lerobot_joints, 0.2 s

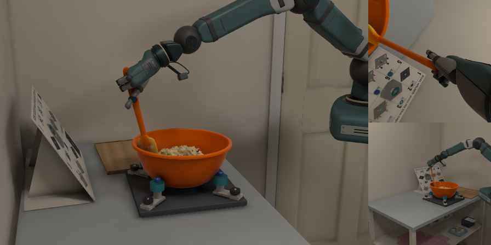R joints -40 43 71 4 -80, 688 489 322, 89 -3 -46, -5 99 -16, 0, tips 66 96 79, 23 46 56, 5 45 53. Torso joints 712. Base. Camera 28 1611 606, 36 -89 -28, -93 -38 0
{"j1.pos": -40.1, "j2.pos": 42.8, "j3.pos": 71.1, "j4.pos": 3.5, "j5.pos": -80.1, "grip.pos": 0, "thumb_x.pos": 65.5, "thumb_y.pos": 95.5, "thumb_z.pos": 79.2, "index_x.pos": 22.5, "index_y.pos": 46.1, "index_z.pos": 56.4, "middle_x.pos": 4.9, "middle_y.pos": 45.0, "middle_z.pos": 53.3, "t1.pos": 712.3, "forward.pos": 0.0, "left.pos": 0.0, "turn_left.pos": 0.0}

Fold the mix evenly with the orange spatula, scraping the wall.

{"j1.pos": -44.2, "j2.pos": 40.0, "j3.pos": 76.8, "j4.pos": -0.9, "j5.pos": -83.1, "grip.pos": 0, "thumb_x.pos": 64.2, "thumb_y.pos": 95.9, "thumb_z.pos": 79.3, "index_x.pos": 22.7, "index_y.pos": 48.2, "index_z.pos": 55.1, "middle_x.pos": 4.9, "middle_y.pos": 47.8, "middle_z.pos": 51.5, "t1.pos": 712.4, "forward.pos": 0.0, "left.pos": 0.0, "turn_left.pos": 0.0}
